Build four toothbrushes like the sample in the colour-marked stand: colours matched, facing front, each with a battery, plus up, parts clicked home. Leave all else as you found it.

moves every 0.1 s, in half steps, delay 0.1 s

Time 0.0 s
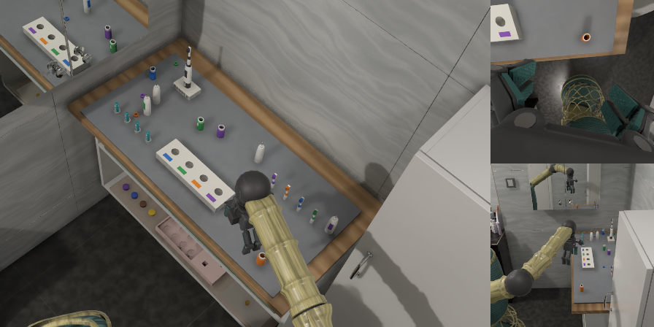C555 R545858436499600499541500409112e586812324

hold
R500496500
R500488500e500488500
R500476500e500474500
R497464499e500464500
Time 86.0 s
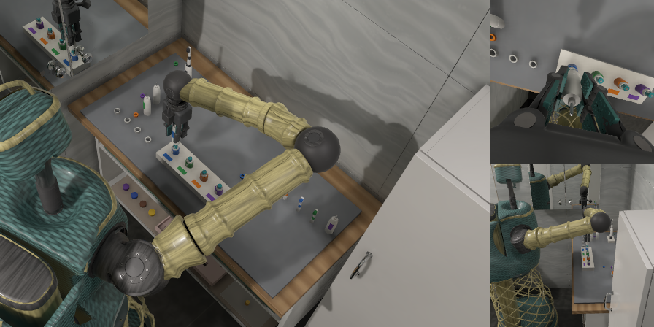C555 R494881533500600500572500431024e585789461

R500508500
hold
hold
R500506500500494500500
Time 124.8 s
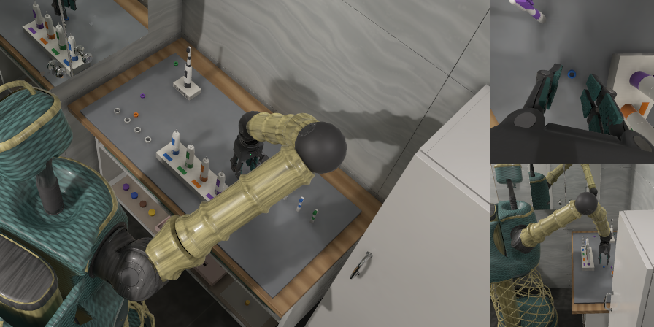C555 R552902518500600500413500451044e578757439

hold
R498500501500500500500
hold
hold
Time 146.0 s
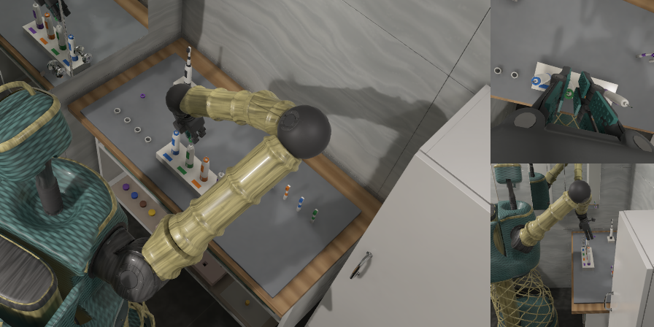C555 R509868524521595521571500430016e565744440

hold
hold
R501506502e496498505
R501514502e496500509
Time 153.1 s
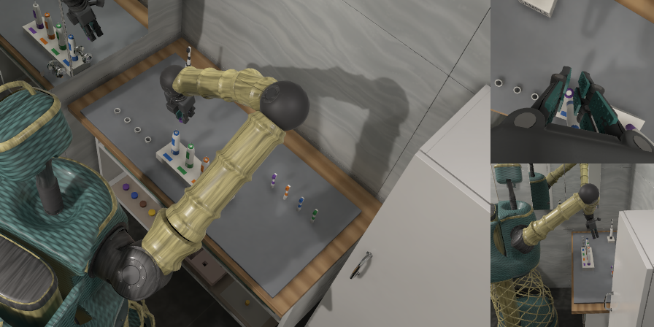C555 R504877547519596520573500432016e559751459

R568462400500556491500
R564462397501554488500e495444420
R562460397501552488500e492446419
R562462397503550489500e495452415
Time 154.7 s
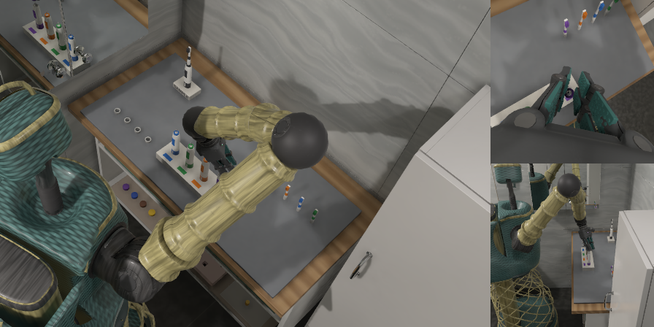C555 R535869497543590500500500400016e560734426

R500516500
R500520500
R500520500
R500518500
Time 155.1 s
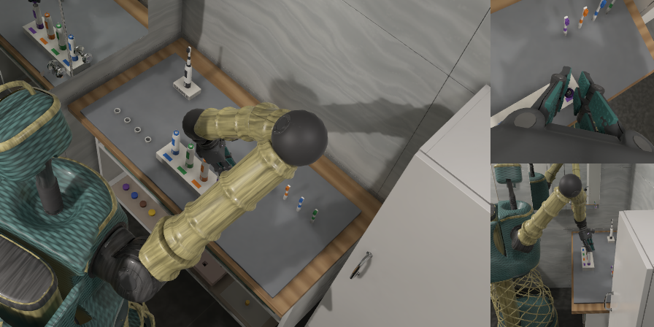C555 R535872497543590500500500400016e561735428

R500514500
R500510500
R500506500
hold
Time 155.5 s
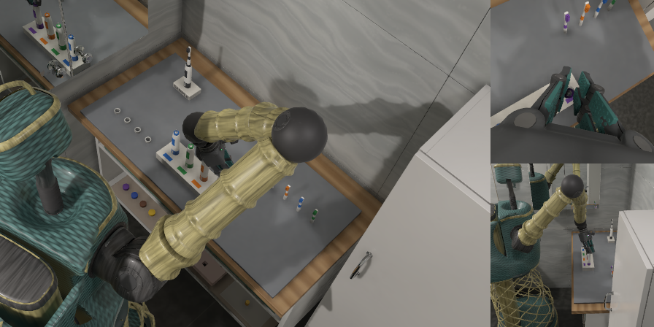C555 R535875497543590500500500400016e561736431

hold
R500502500500500500518
hold
hold
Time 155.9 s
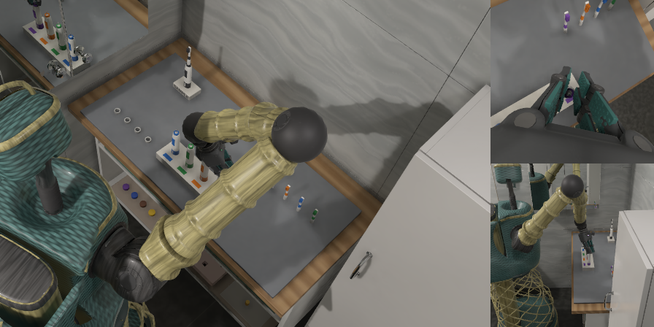C555 R535875497543590500500500400020e561736431

hold
hold
hold
R498488501
R500470500
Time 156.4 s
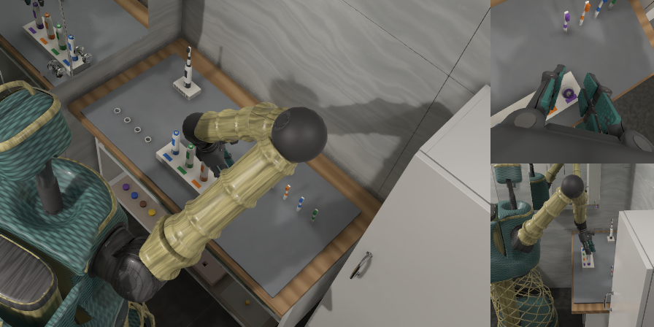C555 R535875497543590500500500400034e561736431

R518456495499496503500
R550452488495488507500
R580468481492482511500
R598496477489476514500
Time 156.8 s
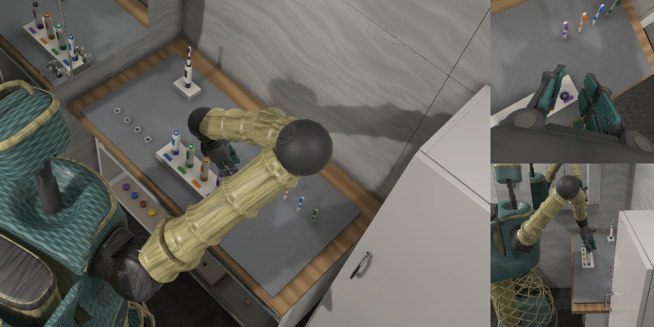C555 R540867496541591500505498400034e565735419

R604514476488472515500
R606520475489468517500
R606522475490466516500
R603524474491466518500
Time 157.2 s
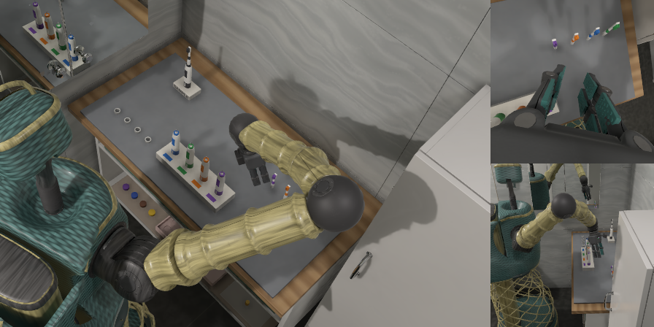C555 R562869491529596500526492404034e582750395

R604526476491466518500
R604526476493466517500
R604528476495466516500
R604530476497468515500
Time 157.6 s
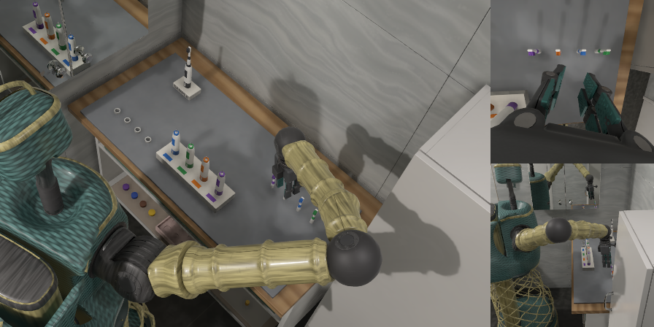C555 R585874485514599500551493414034e594769376

R595536478496470513500
R580542481498476510500
R555542490499484507500
R527538495499490503500
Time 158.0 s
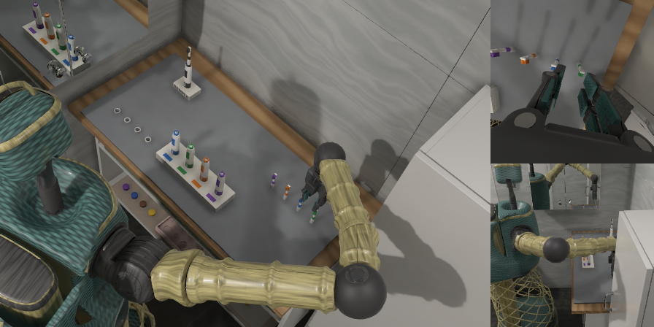C555 R606882480502600500569499428034e600785366

R508526498
R500510500
hold
R498498501500500500500
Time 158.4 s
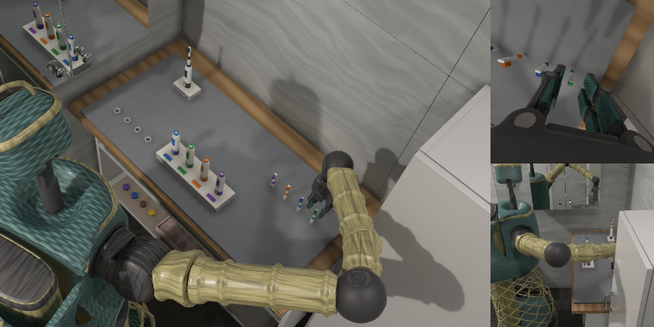C555 R610888479500600500572500431034e601788366

hold
hold
R497516499500498500500
R497534499
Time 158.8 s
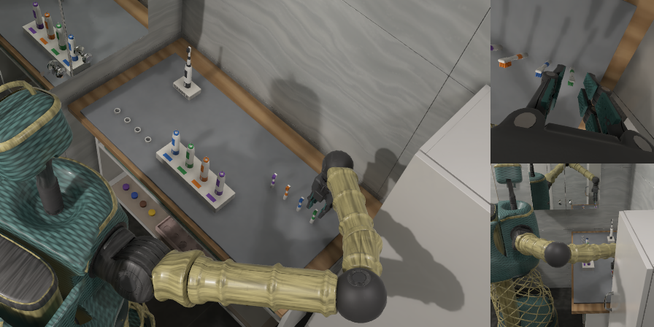C555 R610888479500600500572500431034e601788367

R498552501500498500500
R498562501
R498562501
R500554500
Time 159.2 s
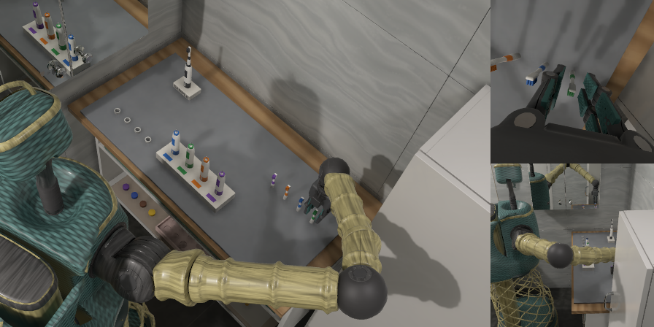C555 R610901479500600500573500432034e604792371

R500540500
R497526499
R497512499
hold
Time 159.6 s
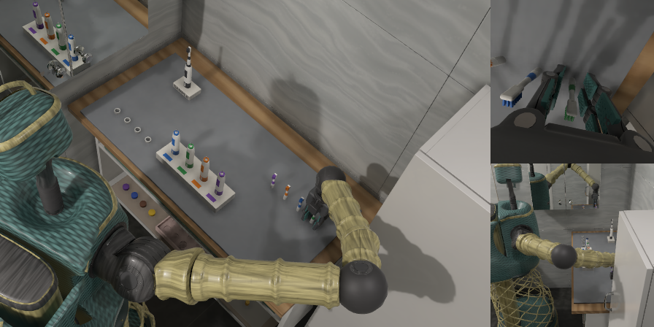C555 R610909479500600500573500432034e604793374

hold
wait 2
R498498501500500500466
hold
hold
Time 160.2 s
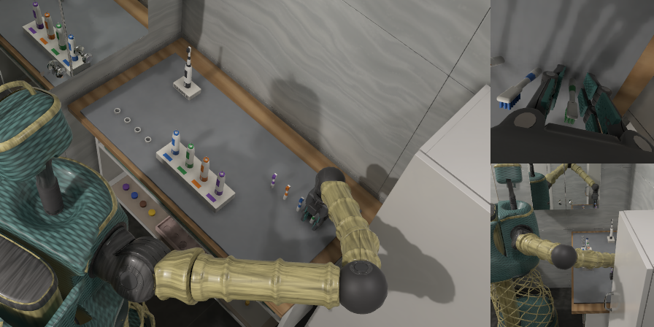C555 R610909479500600500573500432034e604793373

hold
hold
hold
R498486501
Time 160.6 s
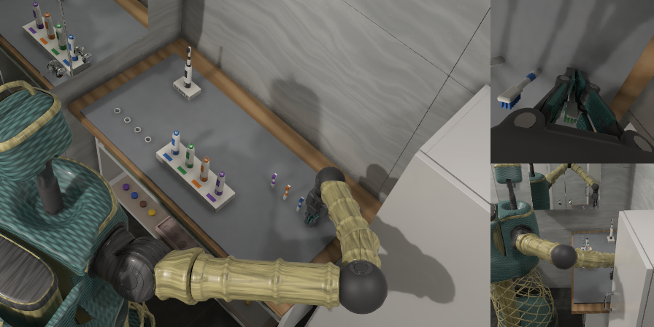C555 R610909479500600500573500432005e604793373

R498466501
R490436503
R478408509
R459400517
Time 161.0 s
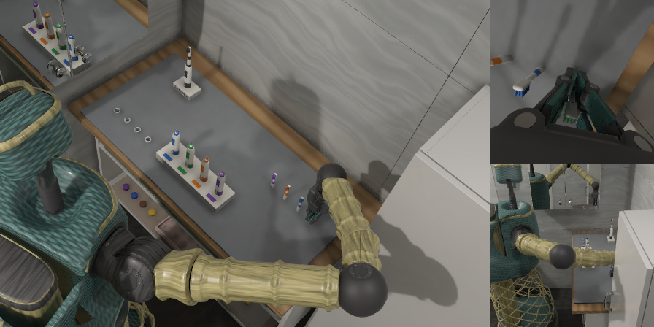C555 R609902479500600501573501432005e603792371

R435408527
R416424534
R406438539
R398452541
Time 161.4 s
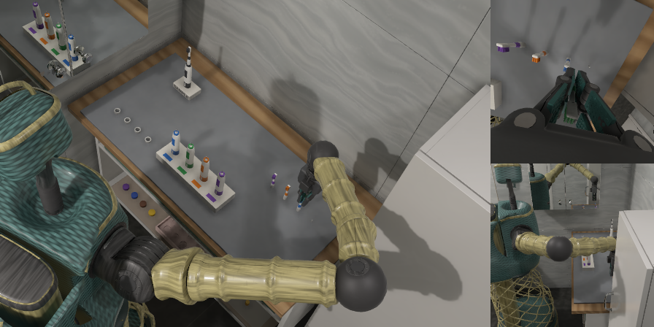C555 R596882485500600500573500432005e600782372

R394464543
R390470545
R390472545e472442573
R390476545
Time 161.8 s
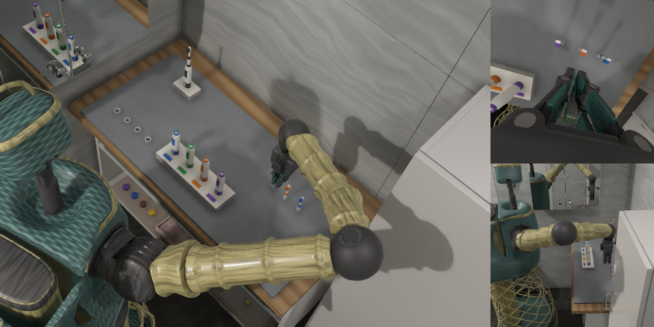C555 R574873494501600500573499432005e595769385

R389476546
R389476546501498502500
R390476545
R390476545e453454580
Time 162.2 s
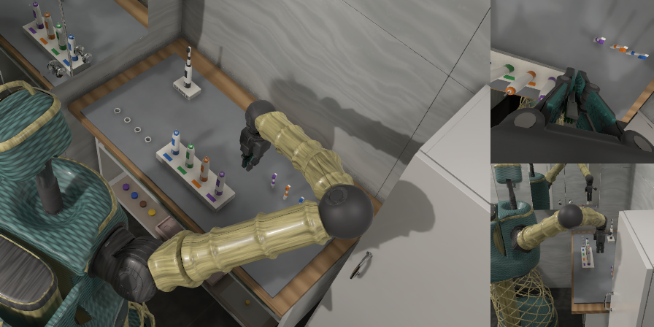C555 R550868503501600500574499432005e588757402

R389476546e447454581
R389478546e445460582
R387484547e445466585
R397498544e448476583
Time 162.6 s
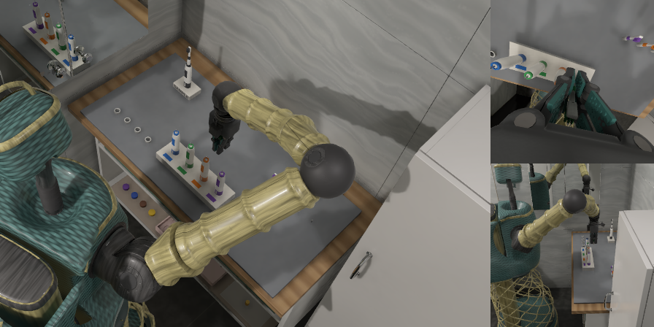C555 R524862514501600500574499432005e573745425

R410516539e453486580
R438530527e468498566
R471538513e486506543
R492532502e499510521
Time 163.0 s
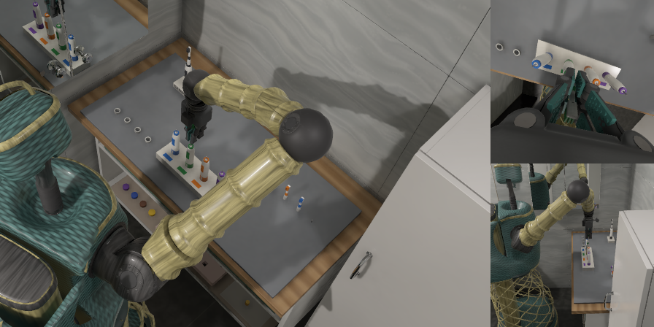C555 R508865521501600499574499432005e566743438

R500516500e503506505
Re502502499
hold
hold
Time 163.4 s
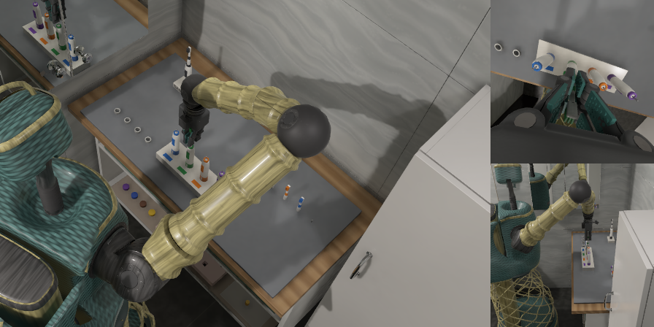C555 R507869521500600500574500433005e565744440

R499500498500494500500
R497500499500488500500
R497506499500490500500
R498512501
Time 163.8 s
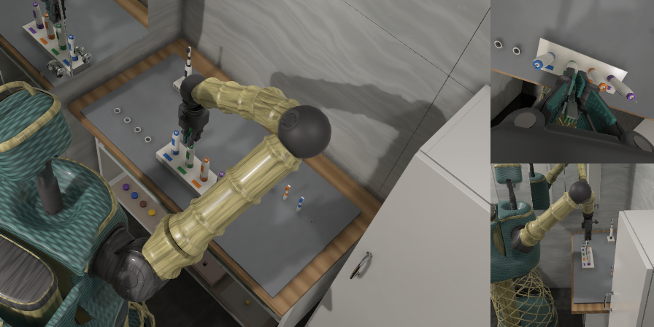C555 R507869521500600500577500436005e566745440

R500518500
R500520500
R499524498
R500530500
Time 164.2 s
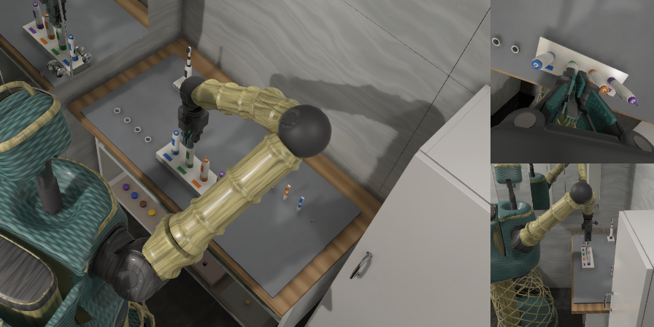C555 R507872521500600500578500437005e567746442

R500528500e496504518
R500532500e496506518
R500524500e497506513
hold
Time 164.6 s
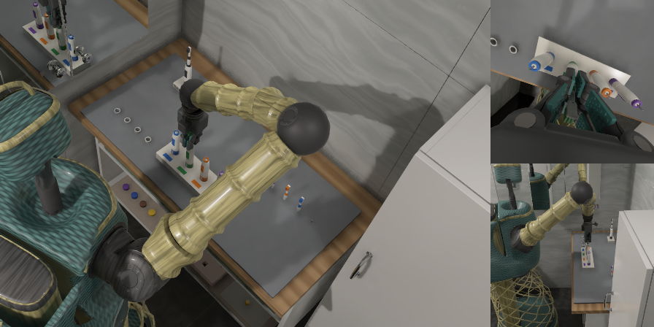C555 R506874521500600500578500437005e566746444

R502514499
R502504499
R502498499
R500494500
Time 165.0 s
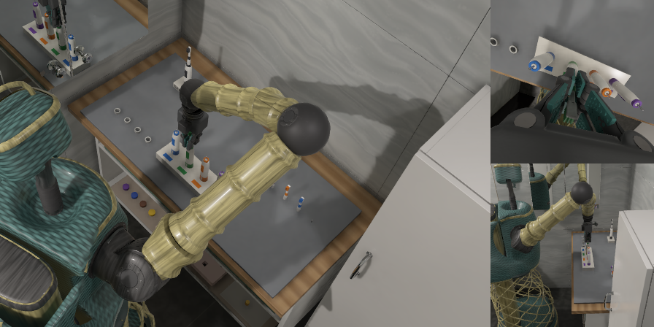C555 R506874521500600500578500437004e566747443

R500498500
R498506501
hold
R500504500
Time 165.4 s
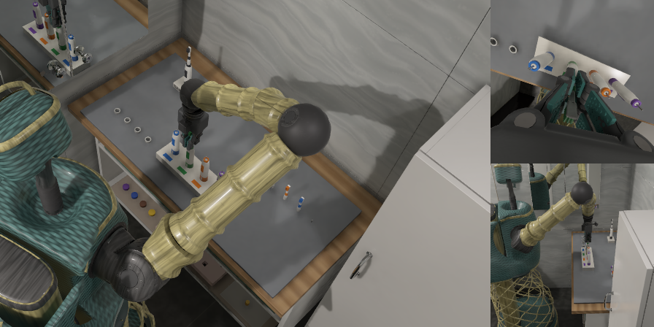C555 R506874521500600500578500437004e566747443

hold
hold
R500504500500500500528
hold
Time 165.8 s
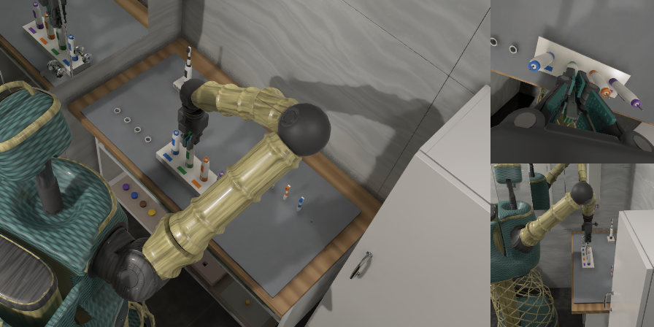C555 R507874521500600500578500437004e566747443

hold
hold
hold
hold
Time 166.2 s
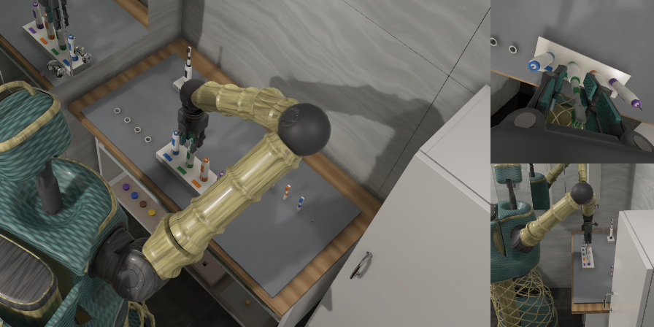C555 R507875521500600500578500437034e566747443

R499486498
R499464498
R500432500e499478462
R500402500e496470448
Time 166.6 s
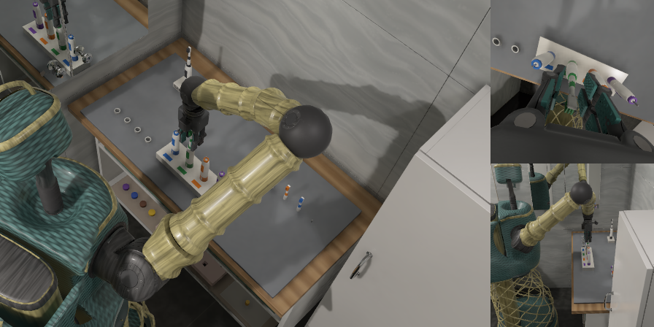C555 R507869521500600500578500437034e567746441

R506388499e502474438
R520386494500502500500e507480431
R549410486
R583450478498502501500
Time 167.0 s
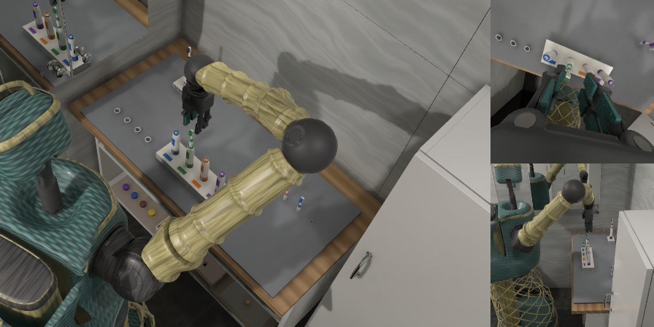C555 R510845520500600501577501437034e567740427

R607494472498504501500
R613528471e551538438
R610546468499504498500
R605552469
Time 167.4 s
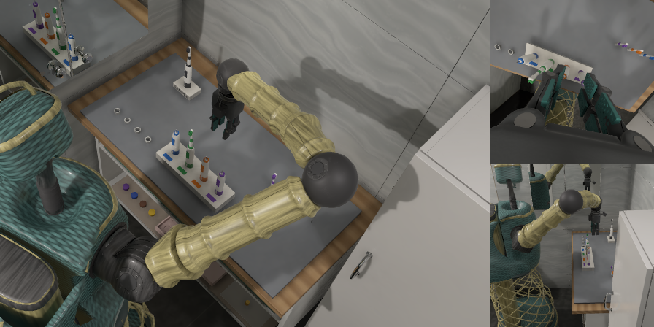C555 R533845514499600500576501435034e578747412

R605556469499504498500
R607558468499504498500
R605556464e538550447
R603554460499504498500e533550445
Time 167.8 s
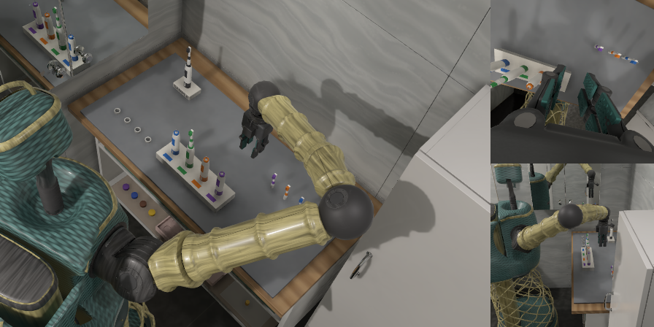C555 R555857507499600500574501433034e589758400

R603554460e533552445
R603556460499504498500
R602560459
R600562458499502498500
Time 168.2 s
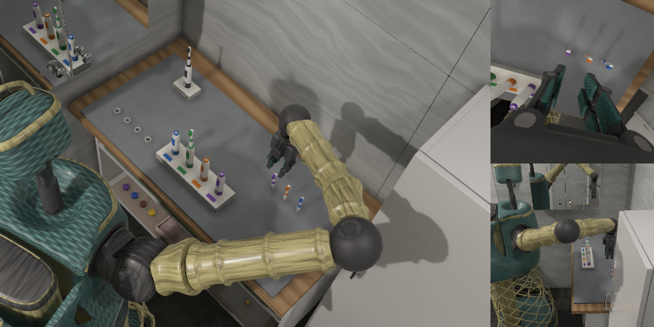C555 R578868499499600500573501431034e596770388

R591562462501502497500
R577566467501502497500
R557564475499502498500
R529554487
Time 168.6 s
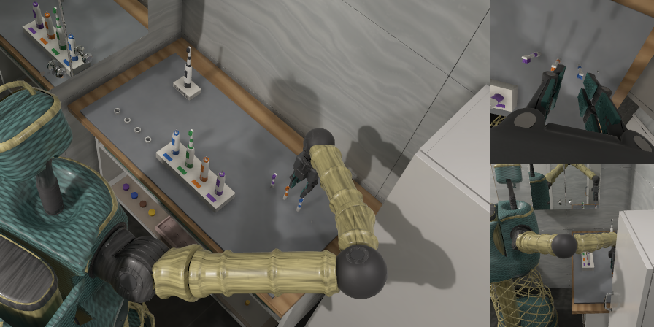C555 R597884490499600500571501430034e602784377

R512534496
R502514499
hold
R497500499
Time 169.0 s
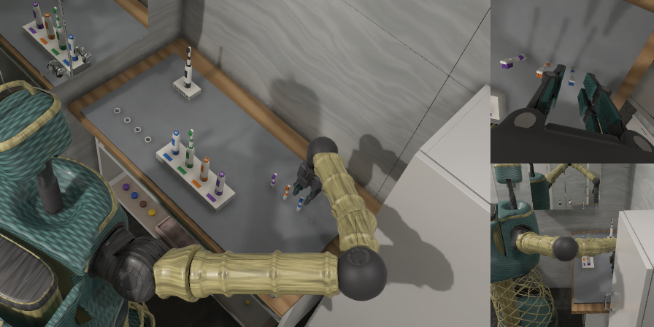C555 R599888490499600500571501430034e603786378

hold
hold
hold
R498498501
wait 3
R499518498499498498500
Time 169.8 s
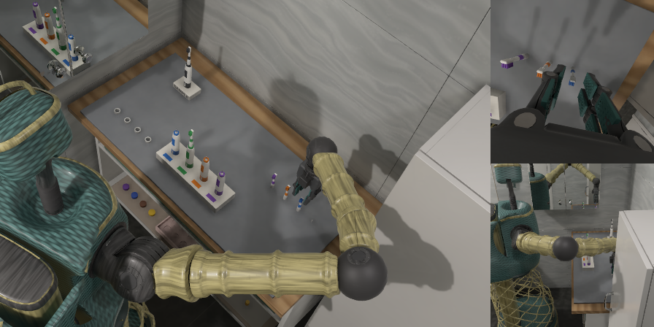C555 R599888490499600500571500430034e602786378

R499538498499496498500
R497554499
R498560501
R499562498
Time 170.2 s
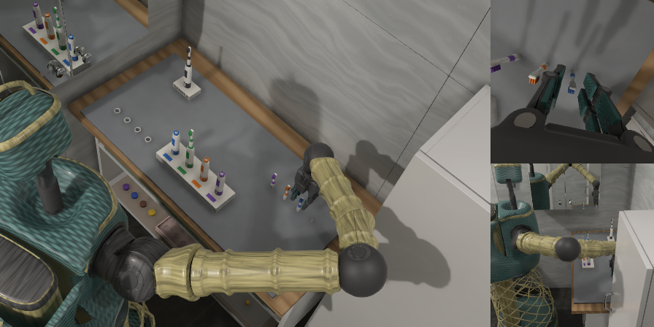C555 R599897490500600499573499431034e603787381

R500556500
R498542501
R498526501
R497512499
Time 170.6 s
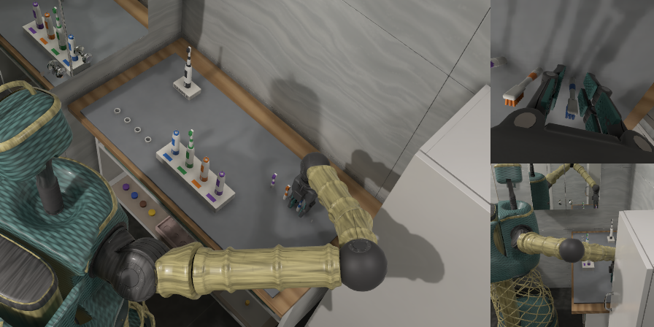C555 R599908490500600499573499431034e605790385

hold
hold
hold
R500500500500500500466
hold
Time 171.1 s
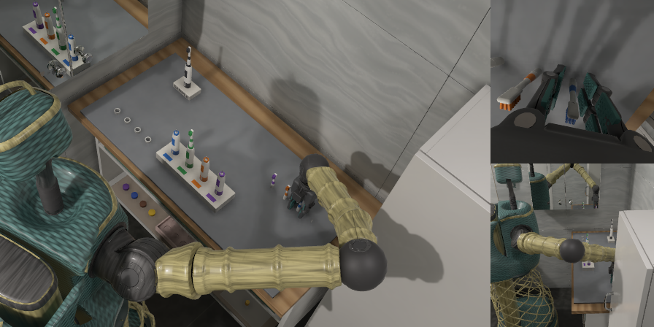C555 R599909489500600500573500431034e605791386

hold
R498498501
R498494501
R498476501
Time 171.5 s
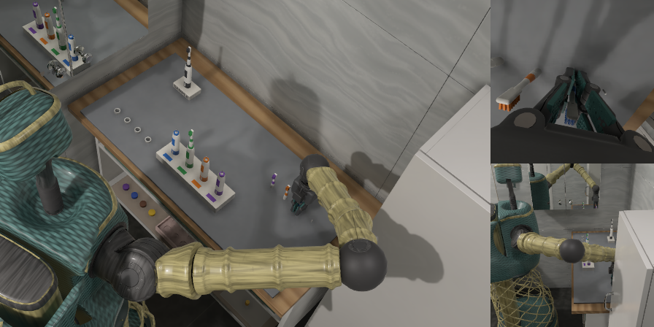C555 R599909489500600500573500431006e605791386

R496450502
R483420506
R466402513500500500500
R445400524e479448504
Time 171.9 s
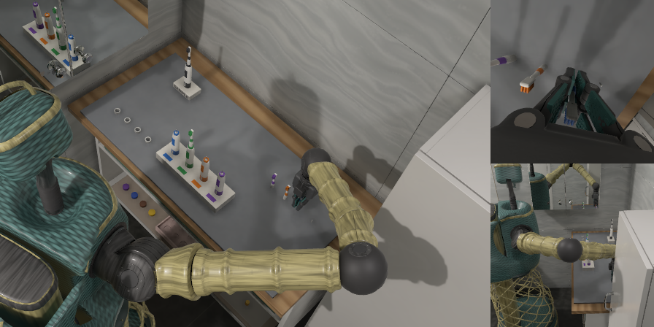C555 R598899490500600500573500431005e604788382

R426410531e477442525
R414424538e477442539
R406436539e476444546
R402444541e474444554
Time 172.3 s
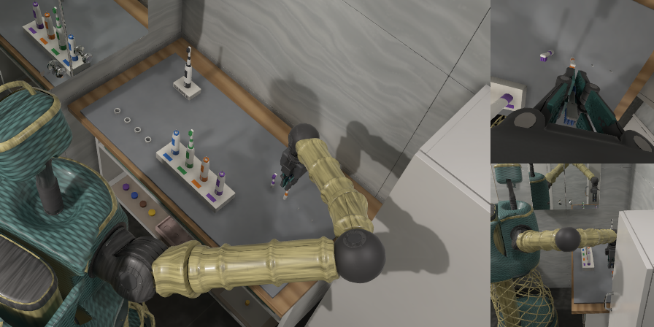C555 R583880496501600500573499431005e599776386

R397450544e470446560
R395454545e468448564
R394456543e464450566
R394456543e460450567
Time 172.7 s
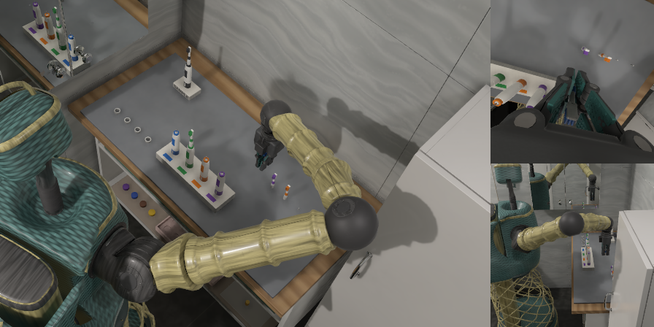C555 R561868505501600500573499431005e592764399

R393458546e459452568
R393458546e454454568
R395458545e451456566
R395458545e448458565
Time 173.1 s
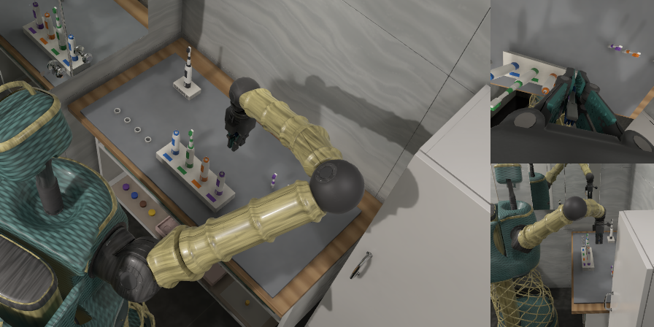C555 R538859515501600500573499431005e582752414

R393460546e445462569
R392468549e443466572
R390482548e440472576
R393510546e440482585
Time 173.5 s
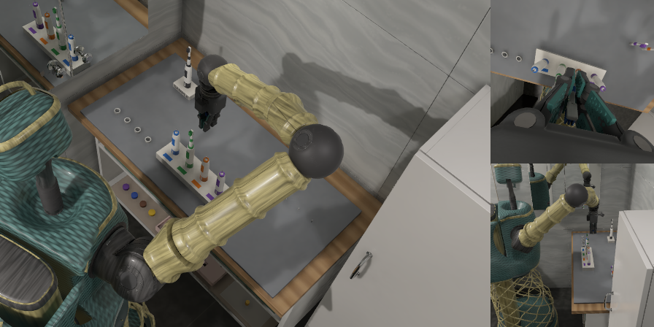C555 R515850525501600499573499431005e570743430

R405540542e445494589
R435570531e461510578
R466584517e479522565
R488572506502498504500e492522542
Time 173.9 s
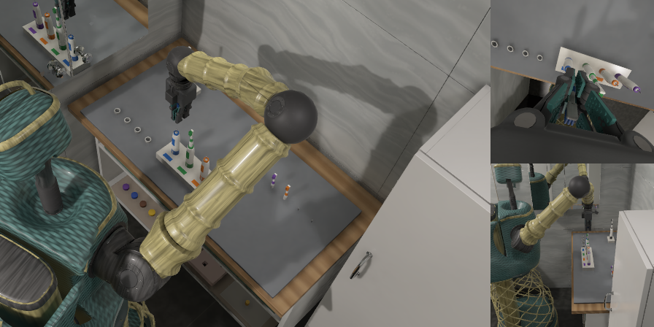C555 R495860533501600499573498431005e557743452

R496550502e499514525
R497524499e502508513
R500508500e499502503
hold
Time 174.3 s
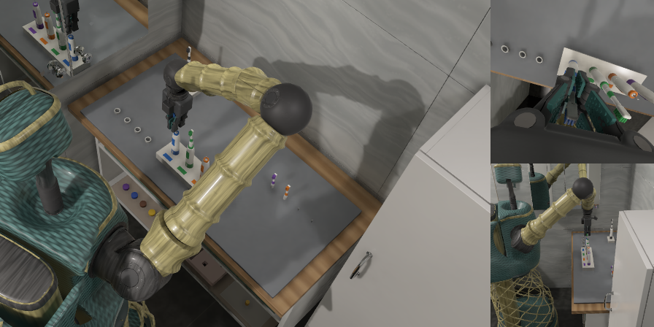C555 R494869534500600500573500432005e556745455

hold
hold
hold
R499500498500498500500
R501502497500494500500
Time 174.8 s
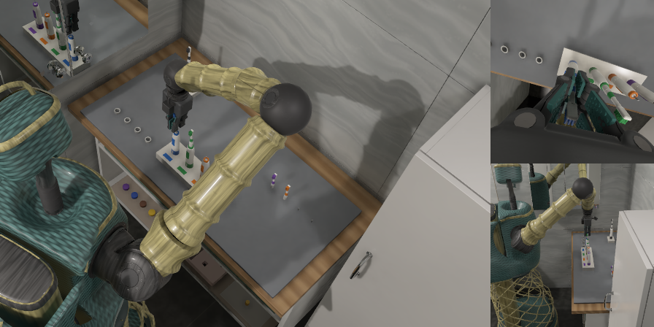C555 R494869534500600500573500432005e556745455

R502508499
R502512499
R500516500
R498520501
